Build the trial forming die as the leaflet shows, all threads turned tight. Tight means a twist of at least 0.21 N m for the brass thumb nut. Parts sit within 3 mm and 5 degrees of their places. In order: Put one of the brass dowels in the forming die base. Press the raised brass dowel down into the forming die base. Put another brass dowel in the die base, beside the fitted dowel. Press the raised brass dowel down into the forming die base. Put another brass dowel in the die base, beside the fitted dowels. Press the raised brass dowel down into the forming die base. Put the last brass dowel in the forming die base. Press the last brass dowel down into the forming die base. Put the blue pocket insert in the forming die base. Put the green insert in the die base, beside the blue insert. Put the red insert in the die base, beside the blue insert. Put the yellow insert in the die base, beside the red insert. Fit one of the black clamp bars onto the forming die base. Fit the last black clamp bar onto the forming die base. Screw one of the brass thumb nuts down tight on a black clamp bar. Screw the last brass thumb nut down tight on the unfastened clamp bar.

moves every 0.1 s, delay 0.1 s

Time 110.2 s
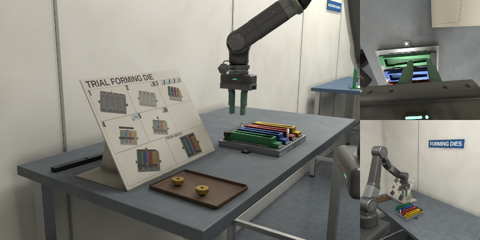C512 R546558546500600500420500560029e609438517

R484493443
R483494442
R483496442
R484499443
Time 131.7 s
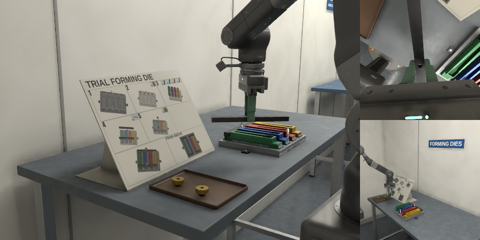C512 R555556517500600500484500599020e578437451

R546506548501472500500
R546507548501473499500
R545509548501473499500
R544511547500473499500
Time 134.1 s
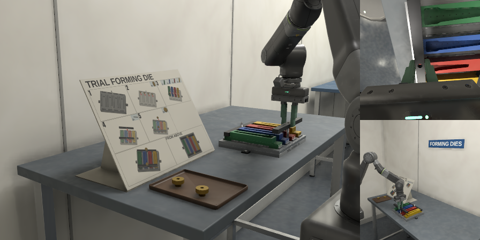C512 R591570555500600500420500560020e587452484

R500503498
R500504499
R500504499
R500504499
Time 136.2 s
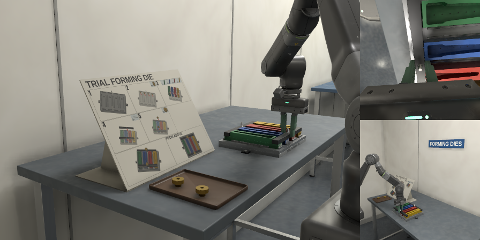C512 R591579555500600500419500559028e586456489

hold
R500498498
hold
hold
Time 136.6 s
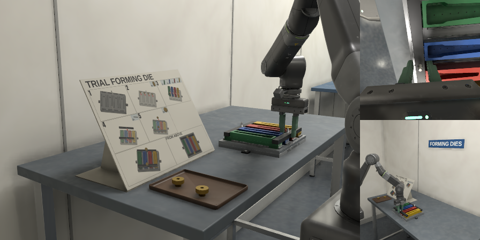C512 R591579555500600500419500559029e586456489

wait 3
R500488499
R499477497
R491473489
R480478480500498500500
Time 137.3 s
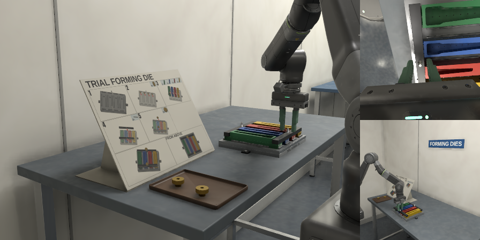C512 R591573555500600500419500559029e587454486

R468484469500496500500
R460490461500495500503
R456494457500495500500
R455496456500495500505
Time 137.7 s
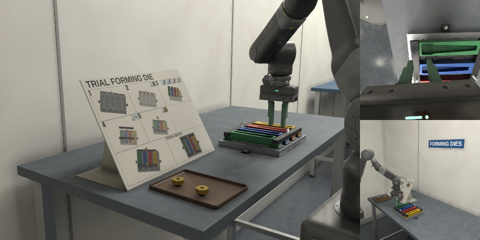C512 R576567541500600500416500554029e582447474

R455498456500494500500
R455499456500494500504
R455499457500495501500
R455500457500495501503
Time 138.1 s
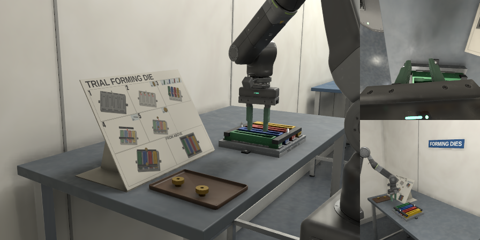C512 R554567520500600501411500547038e573441459

R455501457499495500500
R455502457499495500500
R455503457500494501500
R455503457500494501500
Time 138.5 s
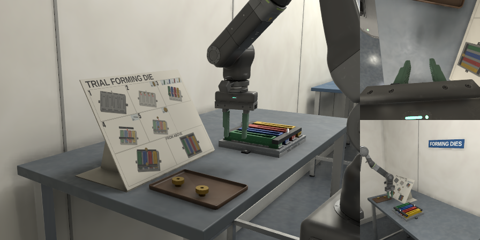C512 R534568502500600501408500539041e566439450

R456505457499495501500
R455506457499495501503
R455507458500495501500
R456509459500495500500
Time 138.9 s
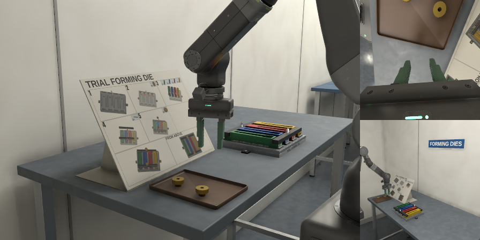C512 R515570484500600501405500532044e558441442

R459512461499495500500
R464514466499495501500
R474515476
R485514486500498501500
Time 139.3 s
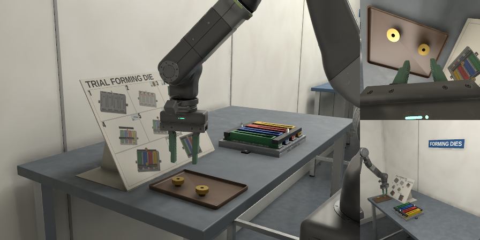C512 R500576470500600500403500526044e547445437

R493508494
hold
R501500500
hold
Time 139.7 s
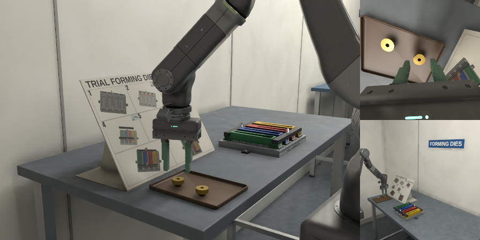C512 R498578468500600500403500525044e545446436

R501500500
R501504500
R502510500
R502514500
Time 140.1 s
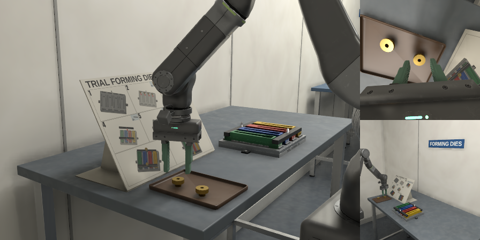C512 R498581468500600500403499525044e543447437

R501514500
R501511500
R502507500
R502503500
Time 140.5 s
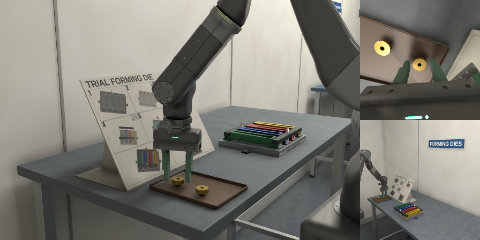C512 R498585468500600500403500525044e540449438

hold
hold
R501499500500500499460
R501499500500500499460
R501499499500500500460
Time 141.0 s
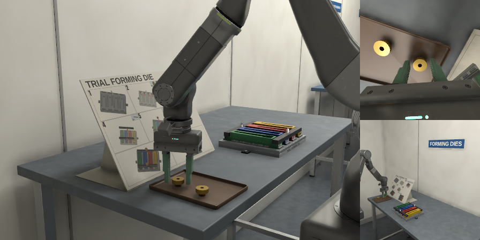C512 R498586468501600500403500525044e539450438

hold
R501499500500500500460
R501500500500500500490
R501500500500500500490
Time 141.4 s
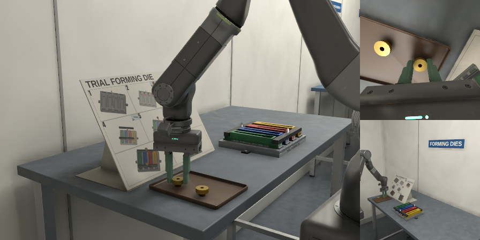C512 R498586468501600500403500525029e539450438

R501500500500500501490
hold
hold
hold
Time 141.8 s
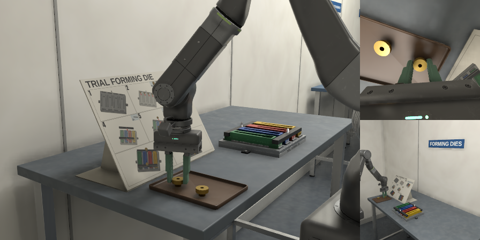C512 R498586468500600500403500525029e539450438

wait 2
R503490505
R507480514500499500500
R515474529500497500500
R523474542500496500500
R527477550500495500500
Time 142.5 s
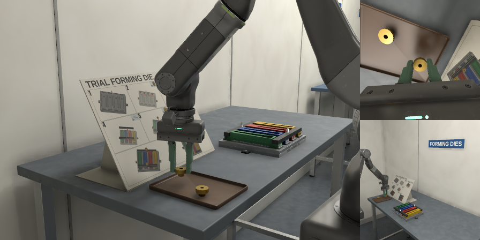C512 R503578477500600500402500522029e548445442

R529481554500495499500
R529485555500495499500
R529487556501495500500
R529489556501494500500
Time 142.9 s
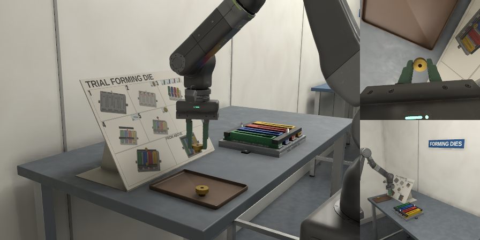C512 R515570500500600499401500515029e556444452

R529491556501494500500
R529492556501494500500
R530493557501495500500
R530494557500495499500
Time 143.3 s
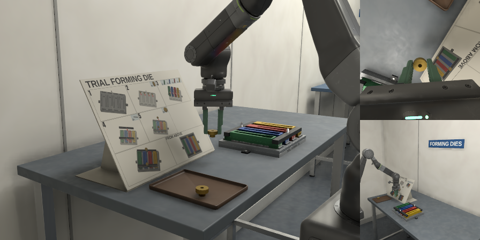C512 R526567522500600500400500507029e560446461

R529495556500495499500
R529496556501494500500
R529497556501494500500
R529498556501495500500
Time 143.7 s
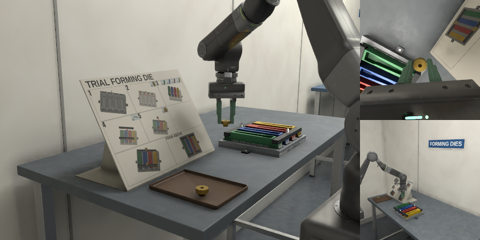C512 R539565546500600499400500499029e564452475

R528500555501495500500
R527502552501495500500
R524504546500495500500
R518506534
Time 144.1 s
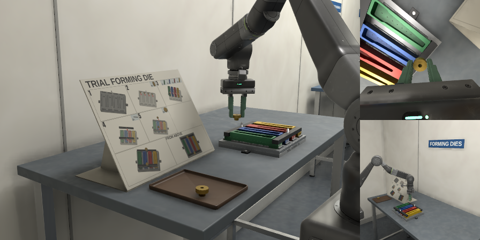C512 R551565571500600500400500491029e568463490

R512508521501498500500
R505505509
hold
hold
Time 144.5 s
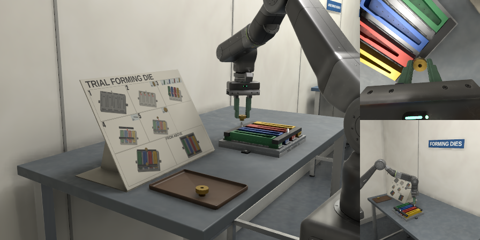C512 R557568582500600500401500487029e569470498

hold
hold
R500501499
R500504499
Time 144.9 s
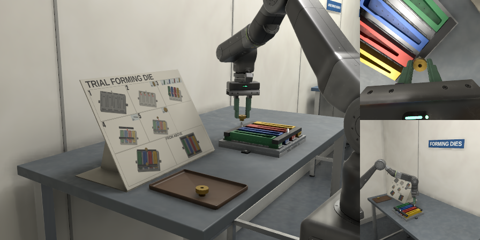C512 R557569582500600500401500487029e569470499

R500506498
R501506498
R501506498
R500506499
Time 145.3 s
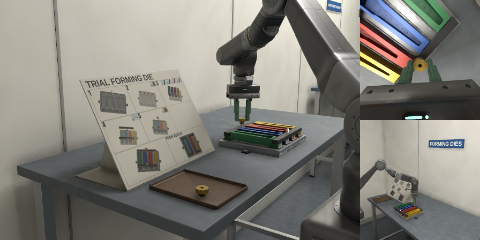C512 R557571581500600500401500487029e569471499

hold
R500500499
hold
hold
R500500499500523500500
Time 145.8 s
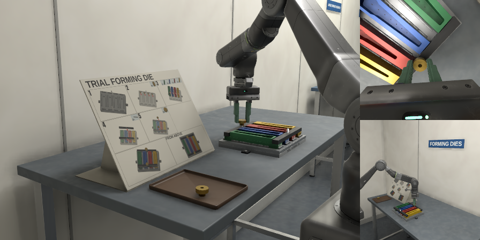C512 R557573581500600500401500487029e569472500

R500500499500546500500
R500500499500555500500
R500500499500556500500
R500500499500556500500
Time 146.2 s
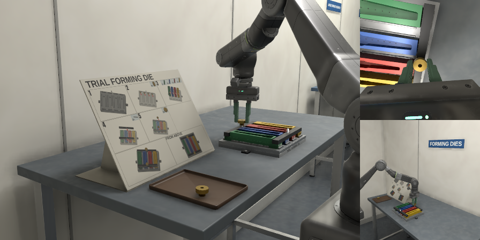C512 R556573581500600500418500557029e569472500

R500500499500556500500
R500500499500556500500
R500500499500557500500
R501500499500557500500
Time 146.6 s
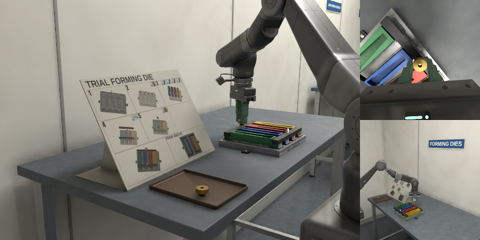C512 R556573582500600500477500597029e569472500

R501500499500556500500
R501500499500556500500
R501499499500556500500
R501499499500556500500
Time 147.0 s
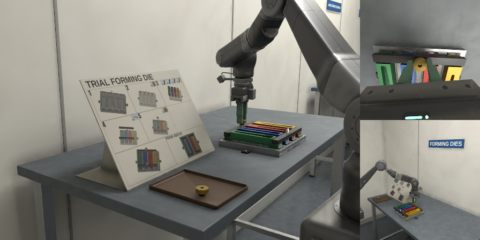C512 R556573582500600500565500576029e569472500

R501499498500556500500
R501499498500556500500
R501499498500556500500
R501499498500556500500
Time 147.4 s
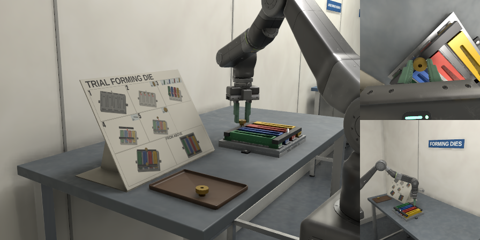C512 R557573582500600500600500502029e569472500

R501499498500556500500
R501499498500556500500
R501499498500555500500
R500499498500555500500
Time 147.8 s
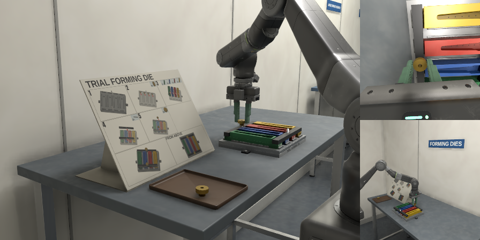C512 R557573582500600500569500428029e569472500

R500499498500556500500
R500499498500556500500
R500499498500556500500
R500499498500556500500
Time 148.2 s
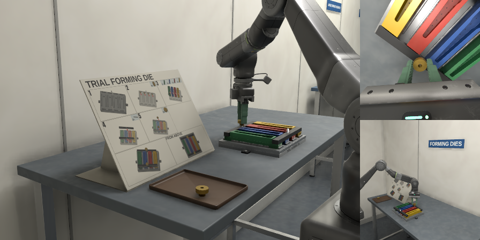C512 R557573582500600500504500400029e569472500

R500499498500556500500
R500499498500556500500
R500499498500552500510
R500499499500534500509
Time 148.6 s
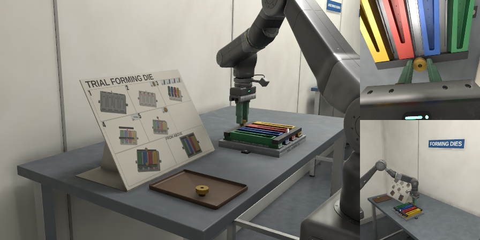C512 R557573582500600500429500430029e569472500

R500499499500514500500
hold
hold
R500499498500500500500
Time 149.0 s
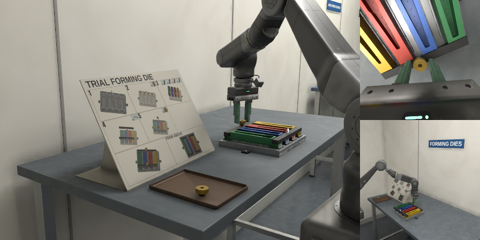C512 R557573581500600500415500447038e569472500

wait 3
R500499499500477500500
R500499500500454500500
R500499499500445500500
R500499499500444500500
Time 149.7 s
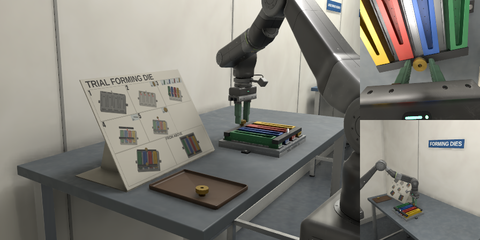C512 R557573582500600500446500416038e569472500

R500499499501444500500
R500499499500444500500
R500499498500444500500
R500499498500444500500
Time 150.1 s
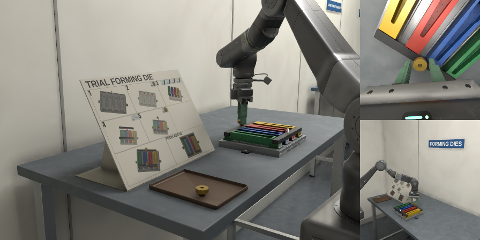C512 R557573582500600500516500401038e569472500

R500499499500444500500
R500499499500444500500
R500499499500445500500
R500499498500445500500
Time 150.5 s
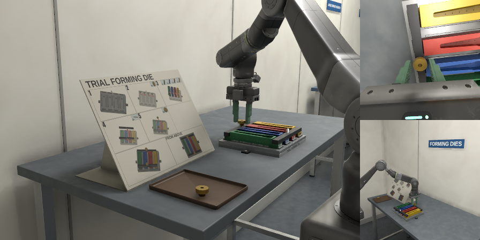C512 R557573582500600500589500454038e569472500

R500499498500444500500
R500499499500444500500
R501499499500444500500
R501499499500444500500
